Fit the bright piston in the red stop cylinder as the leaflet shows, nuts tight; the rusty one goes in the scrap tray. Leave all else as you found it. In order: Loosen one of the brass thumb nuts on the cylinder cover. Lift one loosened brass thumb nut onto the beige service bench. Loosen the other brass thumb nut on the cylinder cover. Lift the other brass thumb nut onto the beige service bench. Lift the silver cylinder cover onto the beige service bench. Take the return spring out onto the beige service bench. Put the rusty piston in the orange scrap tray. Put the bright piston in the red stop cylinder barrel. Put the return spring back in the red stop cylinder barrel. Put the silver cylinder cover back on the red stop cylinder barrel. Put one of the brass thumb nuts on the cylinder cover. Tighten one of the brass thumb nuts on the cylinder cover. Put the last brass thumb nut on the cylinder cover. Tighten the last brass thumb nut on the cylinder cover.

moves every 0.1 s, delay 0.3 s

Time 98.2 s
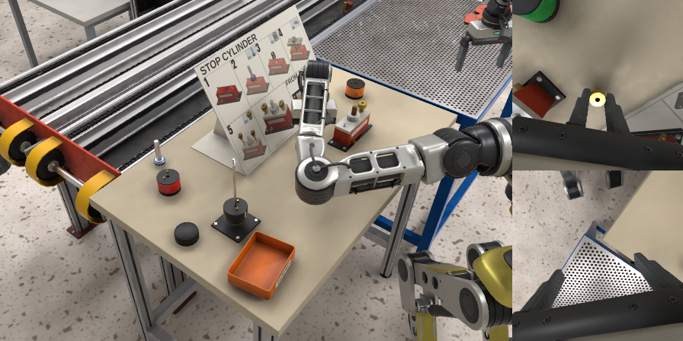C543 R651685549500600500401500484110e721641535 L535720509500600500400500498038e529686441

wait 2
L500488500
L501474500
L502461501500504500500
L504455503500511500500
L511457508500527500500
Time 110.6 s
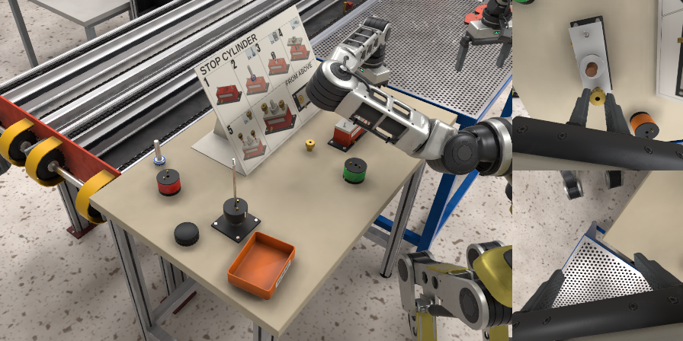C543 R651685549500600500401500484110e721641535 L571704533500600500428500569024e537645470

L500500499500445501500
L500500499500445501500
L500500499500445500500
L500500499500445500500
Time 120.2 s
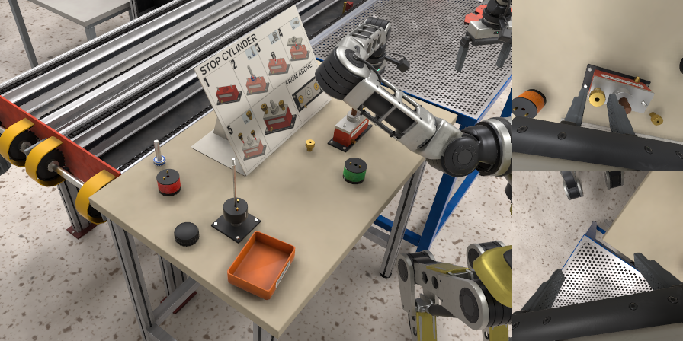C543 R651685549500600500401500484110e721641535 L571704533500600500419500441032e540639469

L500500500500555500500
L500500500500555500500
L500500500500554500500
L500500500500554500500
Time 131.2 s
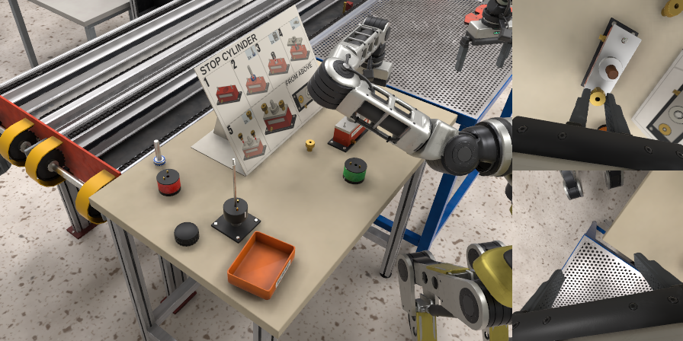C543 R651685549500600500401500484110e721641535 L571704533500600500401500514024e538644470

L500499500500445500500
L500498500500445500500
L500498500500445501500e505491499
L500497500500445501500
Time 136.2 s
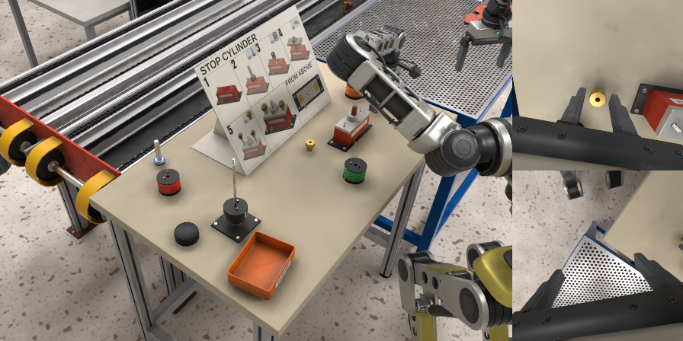C543 R651685549500600500401500484110e721641535 L587715552500600500433500426038e550643493

L486457484500527500500
L479466474500542500516
L473480468499551500500
L471492465499555500507e474521467
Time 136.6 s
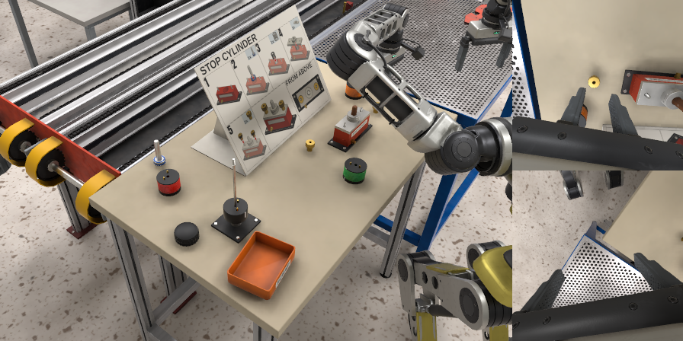C543 R651685549500600500401500484110e721641535 L584699548500600500419500442046e548639486

L471498464499557500500e475526466
L472501466499555500503e480525467
L478507473499543501500e485523473
L485511482500529501500e490519482
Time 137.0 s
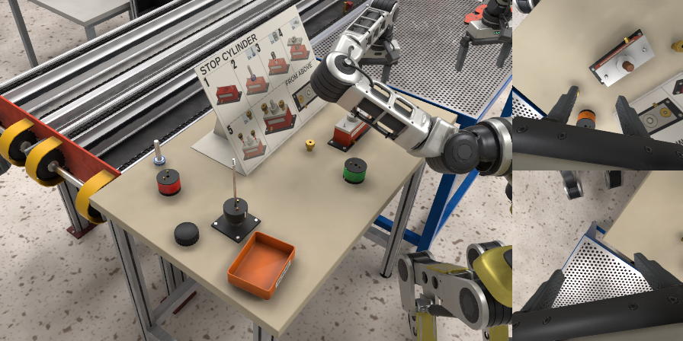C543 R651685549500600500401500484110e721641535 L572693533501600500402500519061e537647471

L493508491500515500500
L498503497499505500500
hold
hold
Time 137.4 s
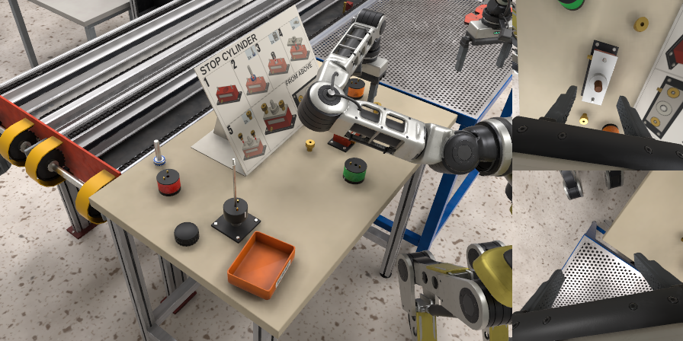C543 R651685549500600500401500484110e721641535 L565696525500600501422500562064e532655462

L500510500
L500521500
L499527500
L500527500
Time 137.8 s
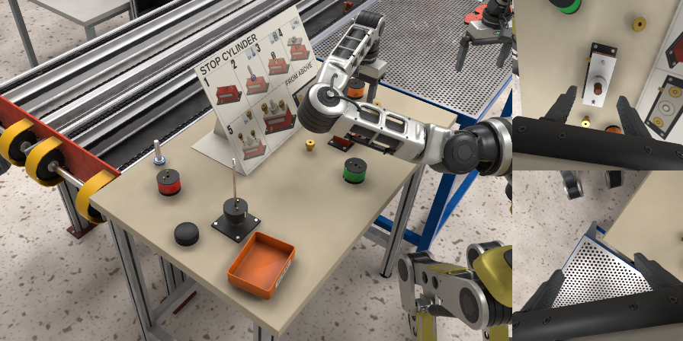C543 R651685549500600500401500484110e721641535 L565698525500600500422500563064e532655462

L500522500
L500516500
L500509500
hold
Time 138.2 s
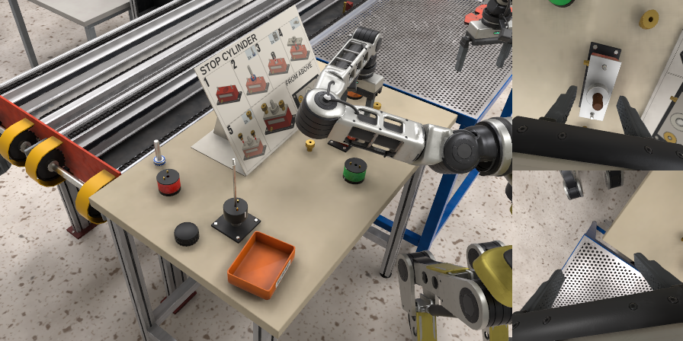C543 R651685549500600500401500484110e721641535 L564709525500600500422500562064e531659462

hold
L500500500500500500460
L500500500500500500460
L500500500500500500460
L500500500500500500490
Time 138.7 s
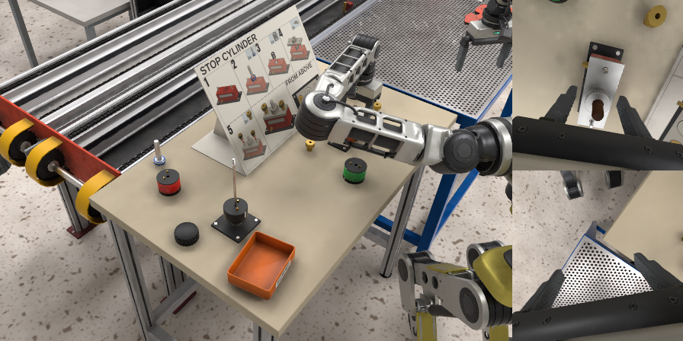C543 R651685549500600500401500484110e721641535 L564711525500600500422500562064e530659462

L500499500500500500490
L500499500500500500490
hold
L500500500
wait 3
L500489500
L500478500
L500472500
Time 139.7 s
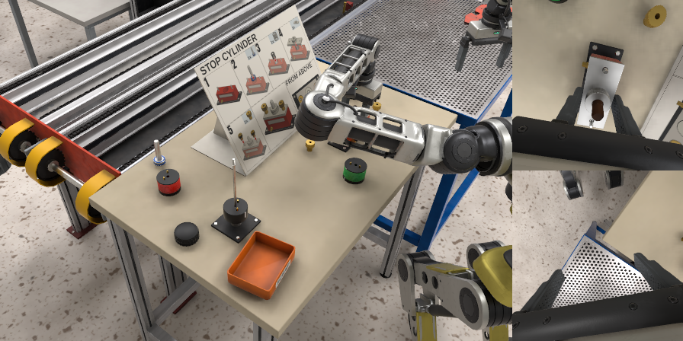C543 R651685549500600500401500484110e721641535 L564711525500600500422500562045e530659462

L502472500e502493502
L514474499
L527479497
L540487495
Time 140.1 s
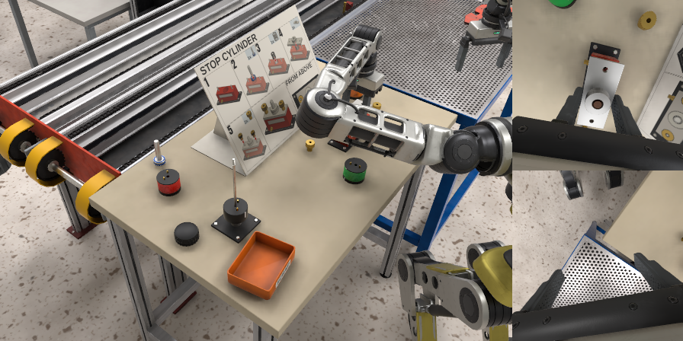C543 R651685549500600500401500484110e721641535 L564702525500600500422500562045e531656462

L548497495500501500500
L547508495e511485520
L541515496
L529523497
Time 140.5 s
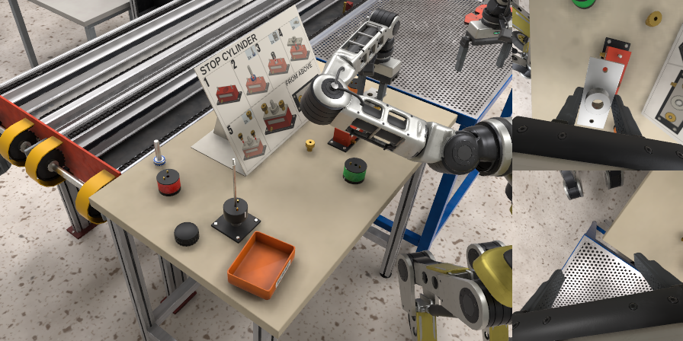C543 R651685549500600500401500484110e721641535 L581694523499600500422500563045e536647468

L519528497
L510529498
L505528500
L501527500
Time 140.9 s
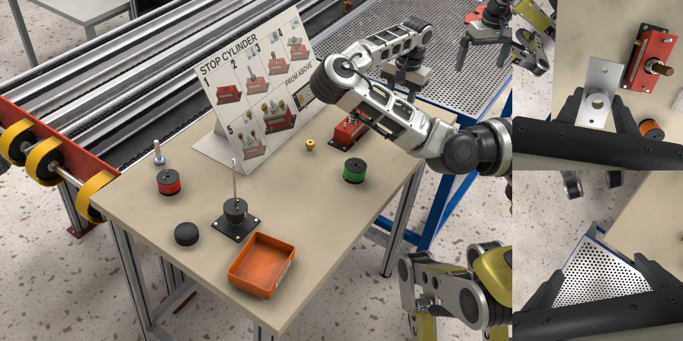C543 R651685549500600500401500484110e721641535 L594702521499600500422500563045e539645476

L500526500
L500524500
L500521500e501502505
L500512500e501499502
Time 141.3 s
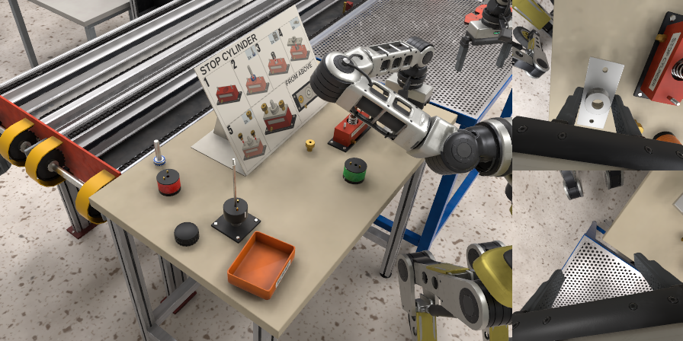C543 R651685549500600500401500484110e721641535 L596716521500600500422500563045e539647479

L500503500e500499500
Le499499499
hold
L500500500
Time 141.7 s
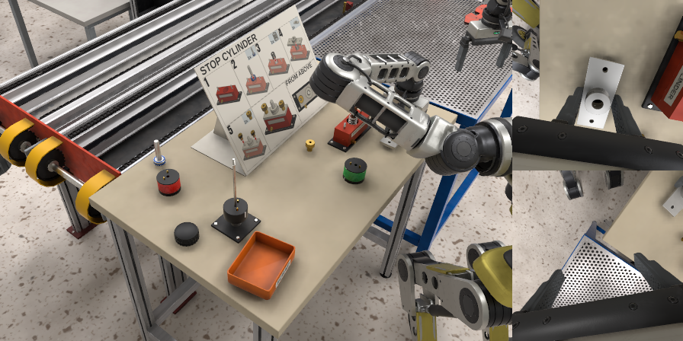C543 R651685549500600500401500484110e721641535 L596722521500600500422500563045e540648480

L500502500
L500504500
L500504500
L500504500500500500515
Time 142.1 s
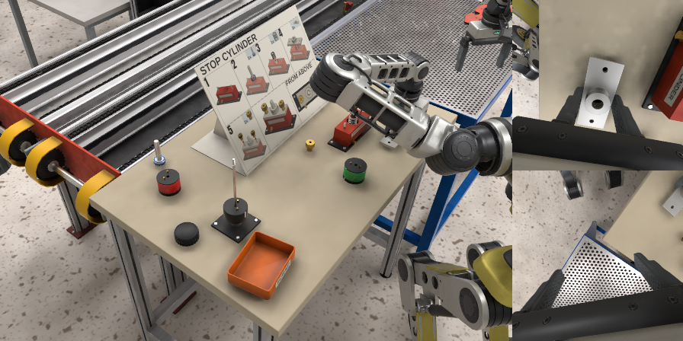C543 R651685549500600500401500484110e721641535 L596722521500600500422500563045e540648481

hold
hold
hold
hold
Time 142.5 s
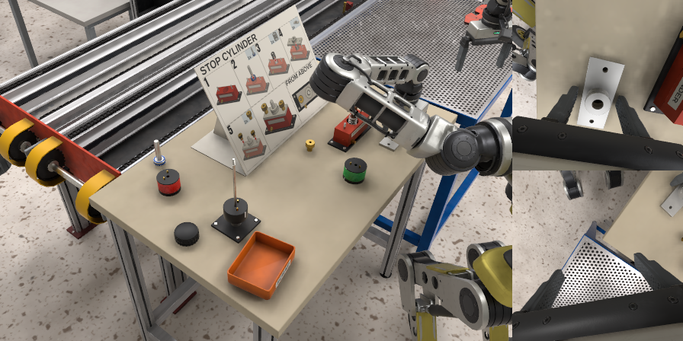C543 R651685549500600500401500484110e721641535 L596724521500600500422500563060e540648481

hold
L499488500
L499474500
L500461500
L499453500500500500497
L491452501
L480456502500500500494e495499482
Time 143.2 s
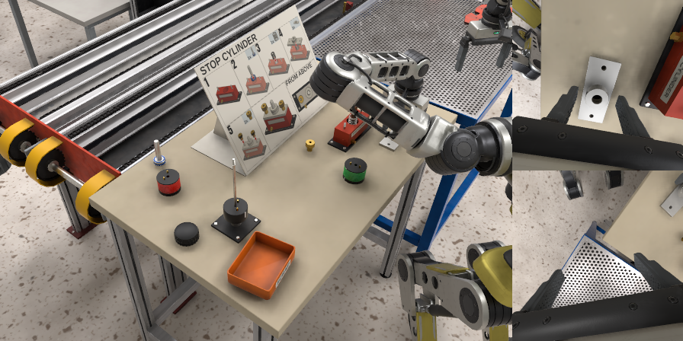C543 R651685549500600500401500484110e721641535 L595716521500600500422500563060e540645478

L466469504e489510481
L456482505500500500493
L450493505
L451500505
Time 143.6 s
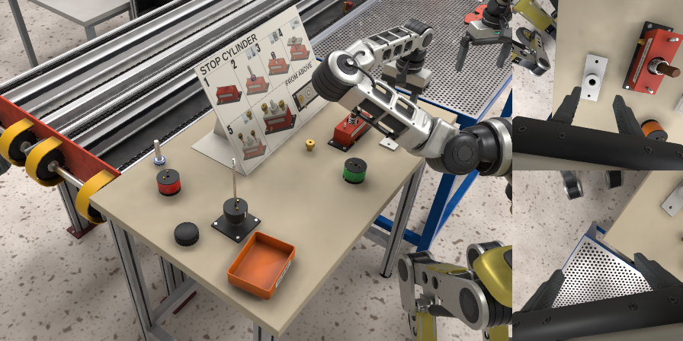C543 R651685549500600500401500484110e721641535 L589696522500600501422500563051e538644469

L462507505
L475511503
L488509501
L496504501500500501497
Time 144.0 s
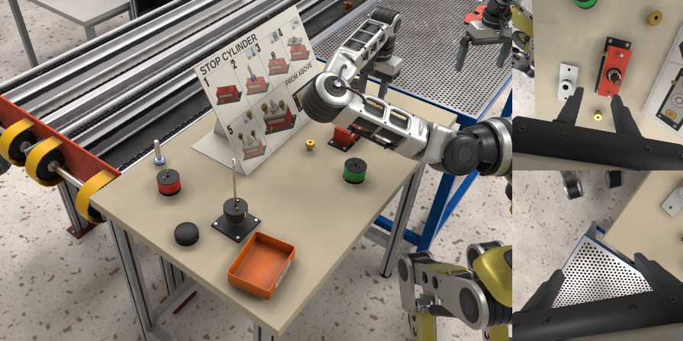C543 R651685549500600500401500484110e721641535 L569693524501600501422500563044e533651462

hold
L500500500
hold
hold
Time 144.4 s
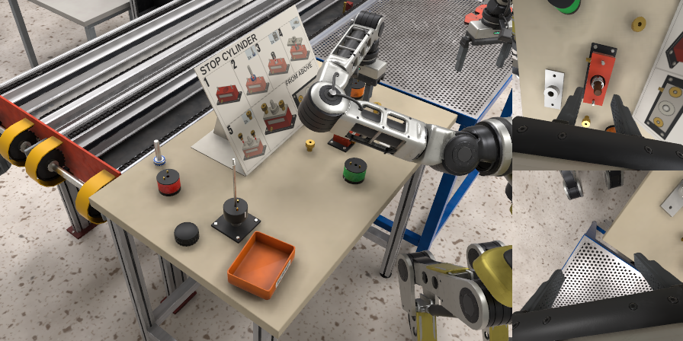C543 R651685549500600500401500484110e721641535 L564696525500600500422500563041e532653461

L500510500
L500520500
L500525500
L500525501
L501522500e498510502
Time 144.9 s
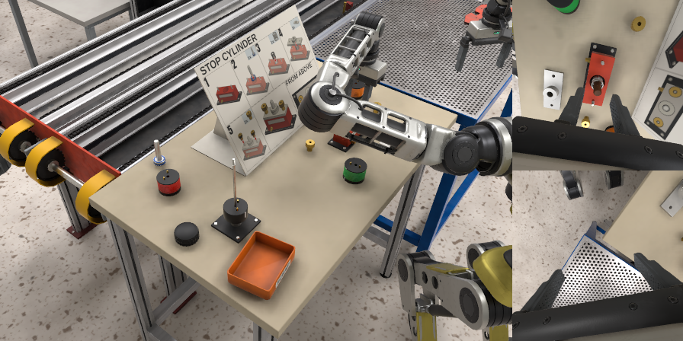C543 R651685549500600500401500484110e721641535 L564701525500600500422500563041e532654461

L501516500
L500508500
hold
hold
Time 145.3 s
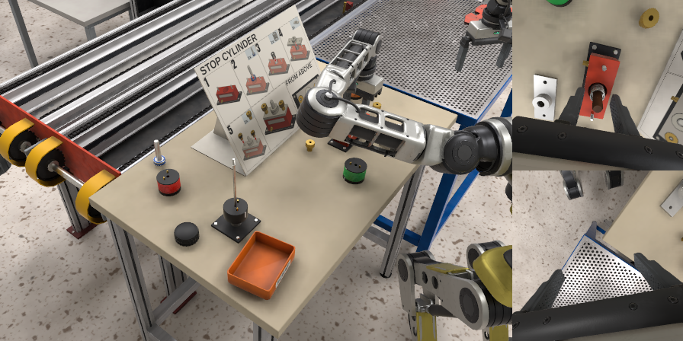C543 R651685549500600500401500484110e721641535 L565710525500600500422500563041e531658461

L500500500500500500478
hold
hold
hold
hold
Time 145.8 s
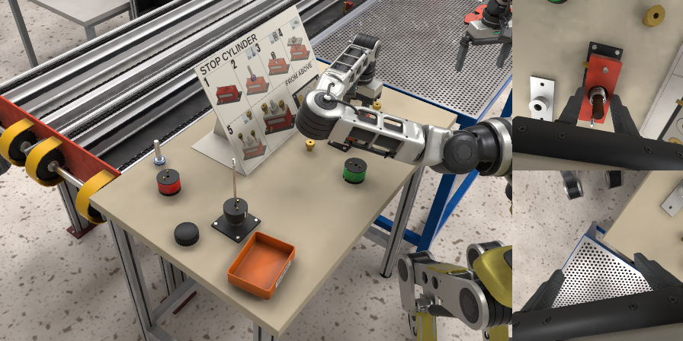C543 R651685549500600500401500484110e721641535 L565710525500600500422500563027e531658461

L500500500500500500495
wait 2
R500498500 L500497500
R500491500e500491500 L500491500e500491500
R500483500e500482500 L500483500e500482500
R500478500e500478500 L500479500e500478500
R500480500e500480500 L500479500e500479500
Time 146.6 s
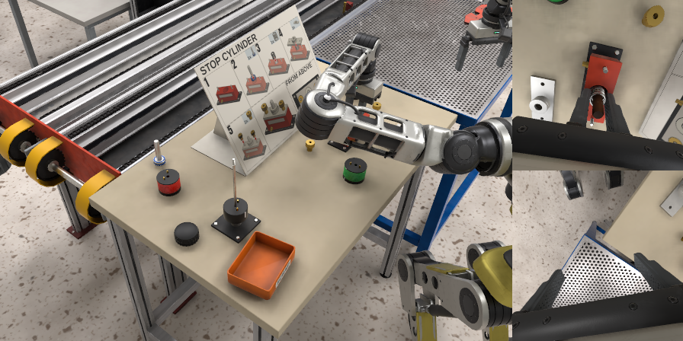C543 R651683549500600500401500484110e721639535 L564709525500600500422500563023e531657461

R500484500e500482501 L500483500e500482500
R500491500 L500491500e500490501
hold
hold
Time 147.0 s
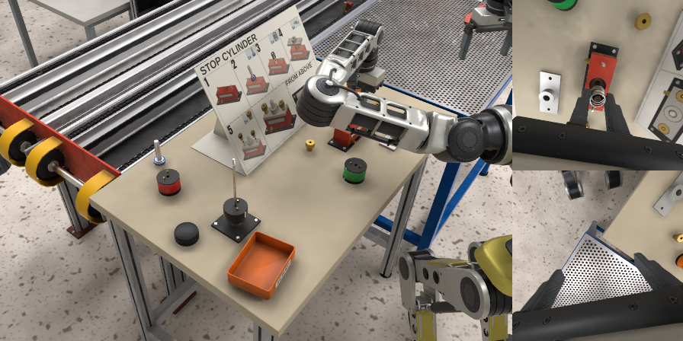C543 R651674549500600500401500484110e721630535 L565700525500600500422500563023e531648461

hold
hold
L500489500
L498479497
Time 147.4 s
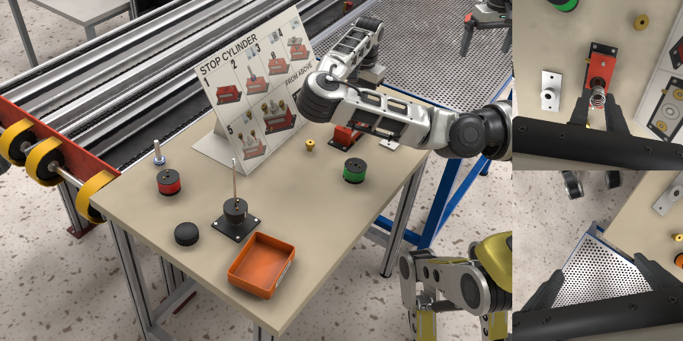C543 R651674549500600500401500484110e721630535 L565699525500600500422500563023e531647461

L490480485
L480486472
L474493463
L473499462499500500500
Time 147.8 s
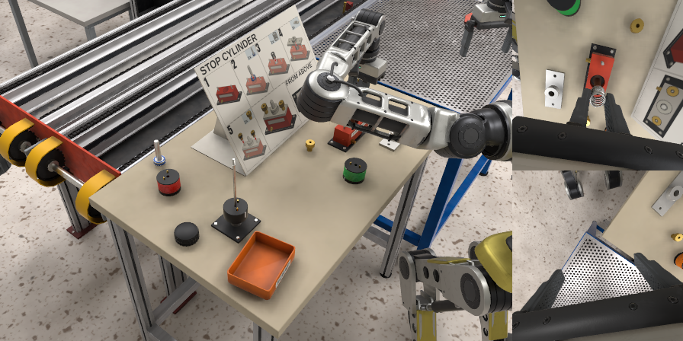C543 R651674549500600500401500484110e721630535 L561692520500600501422499563023e530647458

L479503471
L487505481
L491506486
L491506488
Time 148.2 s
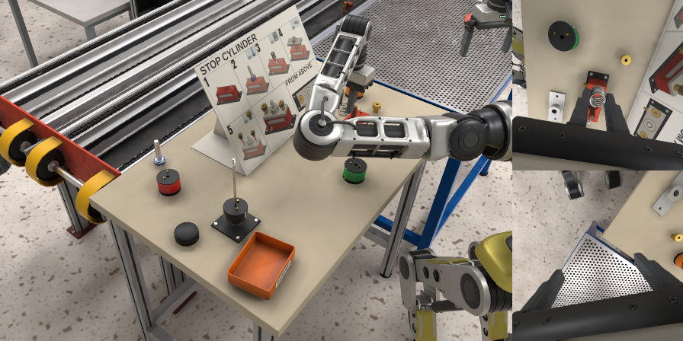C543 R651674549500600500401500484110e721630535 L552691507501600501422500563023e528663445

L491506488e502511487
L491512487e504510483
L490522485e506518479
L491528488e507519480
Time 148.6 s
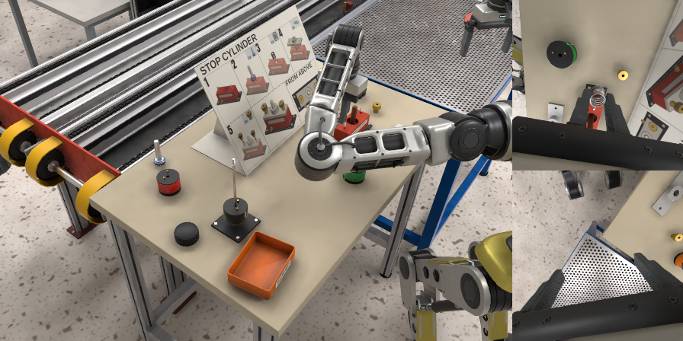C543 R651674549500600500401500484110e721630535 L547695501500600500422500563023e529670440

L495529493
L498527497
L500526499
L500525500
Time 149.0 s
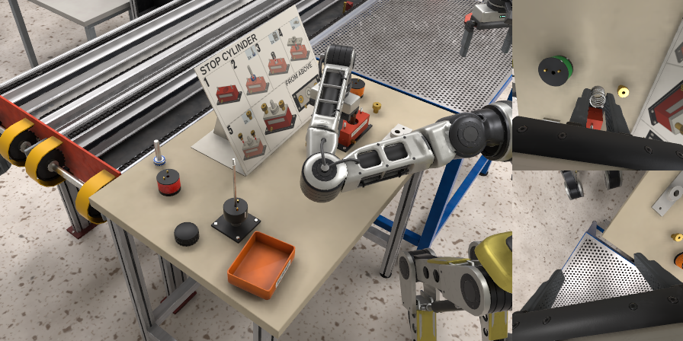C543 R651674549500600500401500484110e721630535 L544705497500600500422500563023e532677431

L500523500
L500516500
L500507500
hold
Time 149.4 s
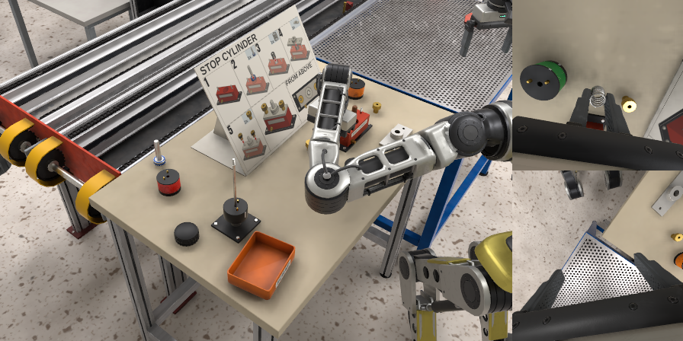C543 R651674549500600500401500484110e721630535 L544716496500600500422500563023e533680428

hold
L500502500
L500504500
L500505500
L500504500500501500515
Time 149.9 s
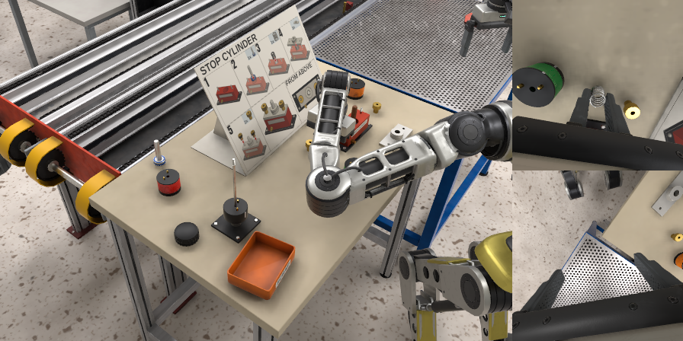C543 R651674549500600500401500484110e721630535 L544718496500600500422500563023e534681427

hold
hold
hold
hold
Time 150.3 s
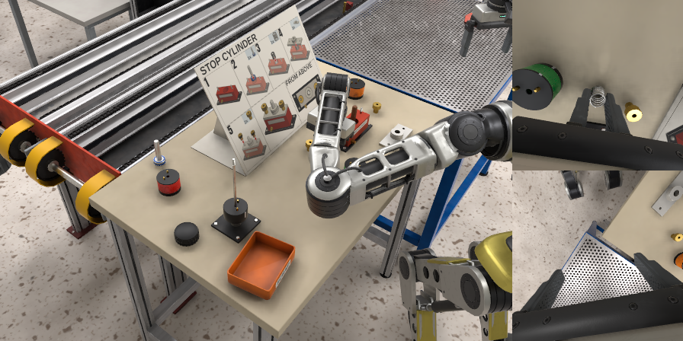C543 R651674549500600500401500484110e721630535 L544720496500600500423500564038e534681427

hold
L500488500
L500475500
L502462502
L504455505
L510456514
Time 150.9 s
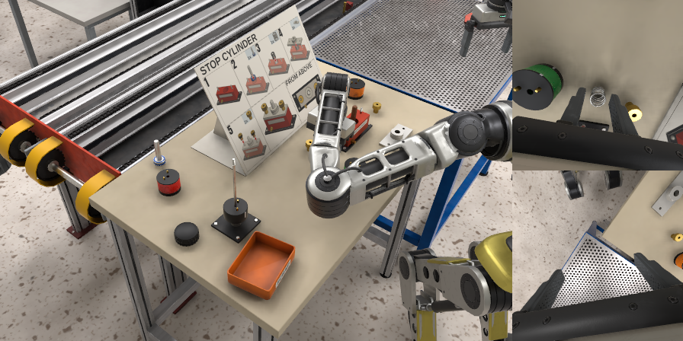C543 R651674549500600500401500484110e721630535 L544715496500600500423500564038e533680428

L517463524
L523476533
L527488539
L529496542
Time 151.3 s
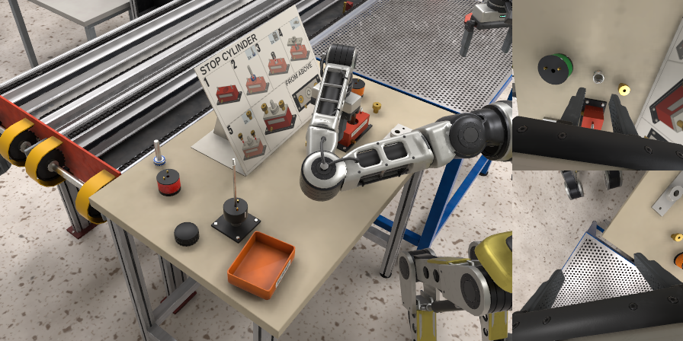C543 R651674549500600500401500484110e721630535 L547698501500600500423500564038e529670439

L528501540
L521507530
L513511519
L506508509
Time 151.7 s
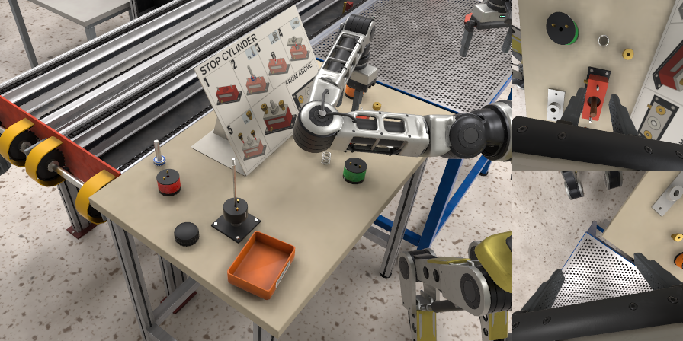C543 R651674549500600500401500484110e721630535 L559693518500600499423500564038e529651457

hold
hold
L500501500
L500503500
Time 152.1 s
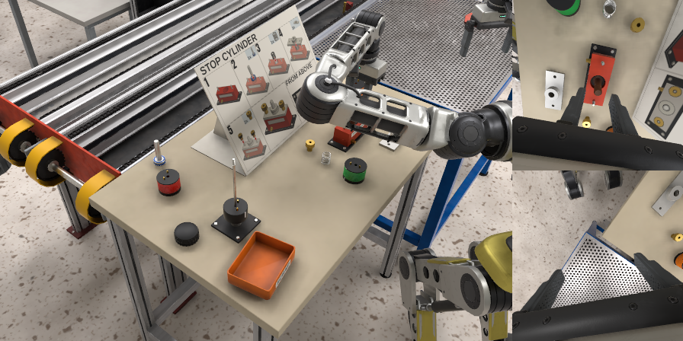C543 R651674549500600500401500484110e721630535 L565696525500600500423500564038e531648462

L500512500
L500522500
L499523500
L500519500
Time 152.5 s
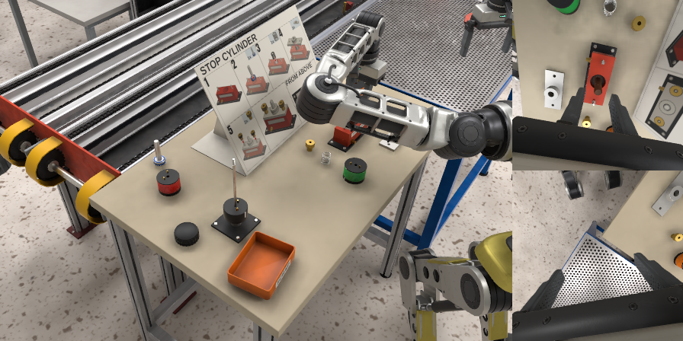C543 R651674549500600500401500484110e721630535 L565698525500600500423500564038e530649462

L500511500
hold
hold
L500499500500500500462
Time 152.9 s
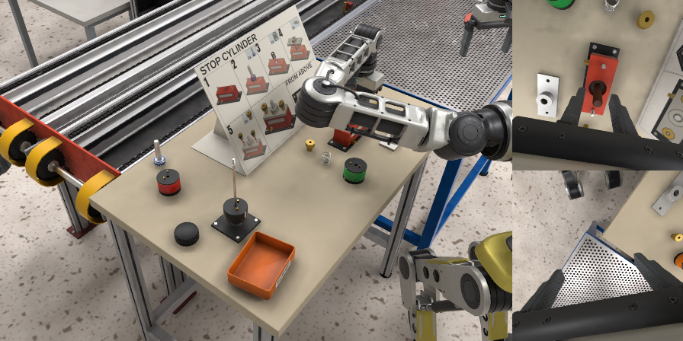C543 R651674549500600500401500484110e721630535 L565706525500600500423500564038e530651462

hold
hold
hold
hold
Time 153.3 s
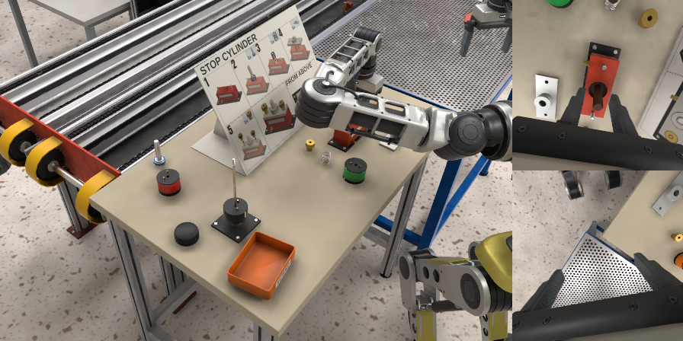C543 R651674549500600500401500484110e721630535 L564706525500600500423500564014e530651462

hold
R500498500 L500498500e500495499
R500492500e500491500 L500492500e500489500
R500484499e500484500 L500484500e500483500
R500478499e500479500 L500477500e500480500
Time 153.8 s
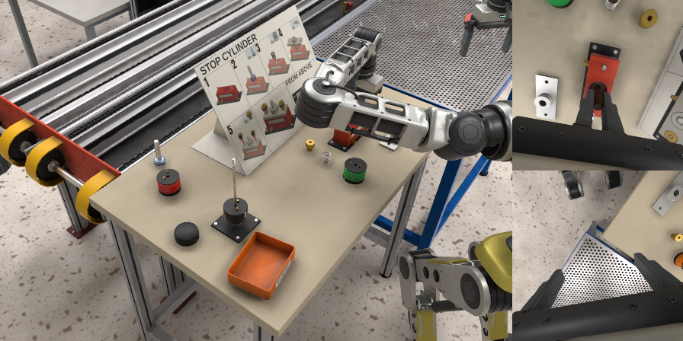C543 R651673549500600500401500484110e721629535 L564706525500600500423500564013e530650462

R500474500e499477499 L500473500e500477500
R500476500e499478499 L500476500e500478500
R500479500e500480500 L500478500e500479500
R500480500e500480500 L500479500e500480500
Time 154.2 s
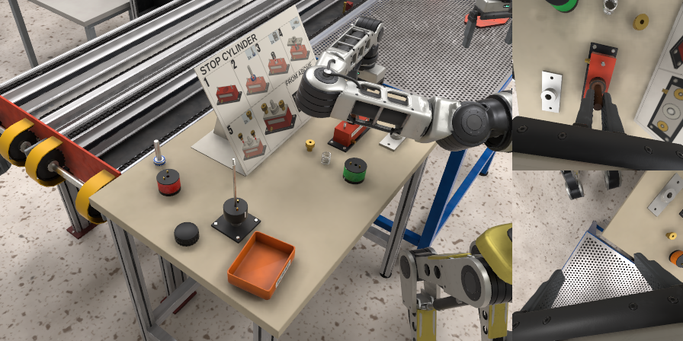C543 R651663549500600500401500484110e721621535 L564695525500600500423500564013e530641462

R500482500e500481500 L500481500e500481500
R500487500e501483501 L500488500e500483500
hold
hold
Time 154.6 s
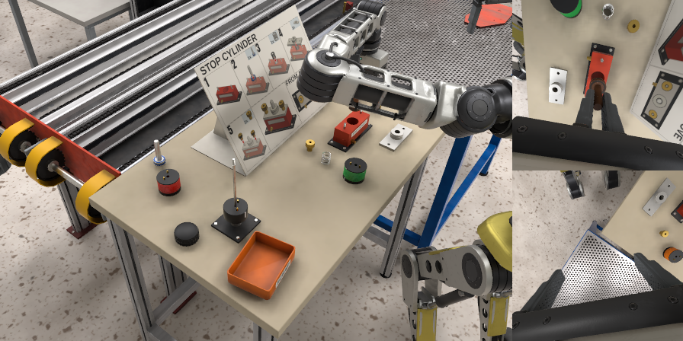C543 R651655549500600500401500484110e721612535 L564687525500600500423500564013e530633462

hold
hold
hold
L494500489500497500500
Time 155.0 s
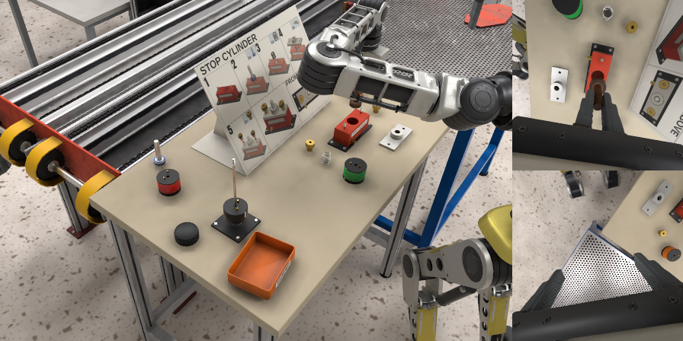C543 R651654549500600500401500484110e721610535 L564687525500600500423500564013e530630462

L487501477500494500500
L481502466501491500500
R500500500 L477503459500489500500
L476505455499489500500
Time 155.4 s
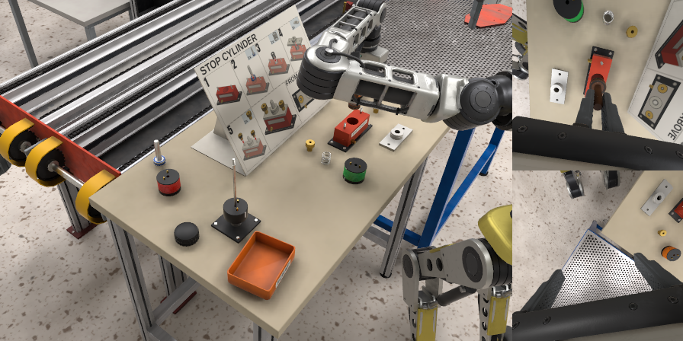C543 R651654549500600500401500484110e721610535 L561687518500600500419500559013e529634456

L476506455499489500500e511549455
L476508456499488500500e517545457
L476510456499488500500e522537457
L476511456499489501500e525529458
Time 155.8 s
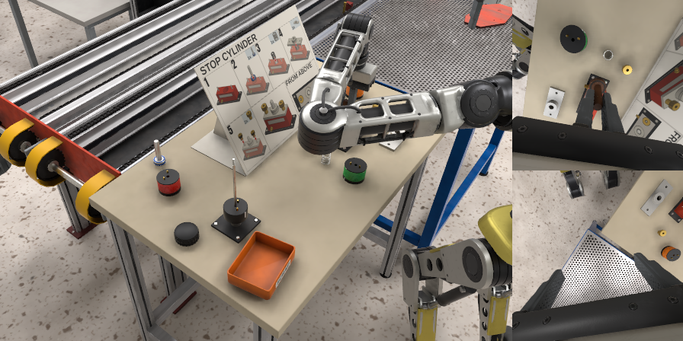C543 R651654549500600500401500484110e721610535 L551689501501600501411500546013e530655435

L475512456499489501500e527520459
L476513457499489500500e529514461
L477512459499490500500e529510465
L477509461500490501500e527507471
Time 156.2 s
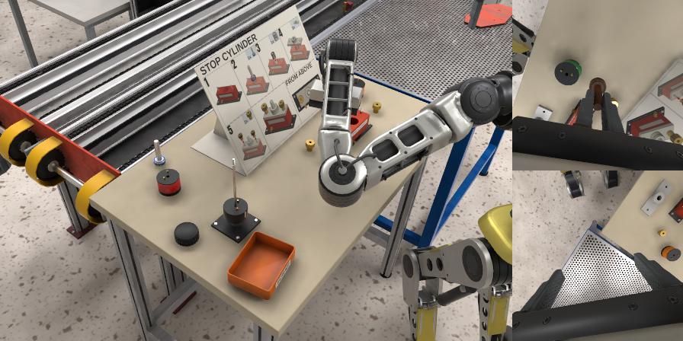C543 R651654549500600500401500484110e721610535 L539695480501600501404500527013e541669417

L478507462500490501500e525506476
L480505464499491500500e522504480
L481504466499492500500
L482503468500492500500
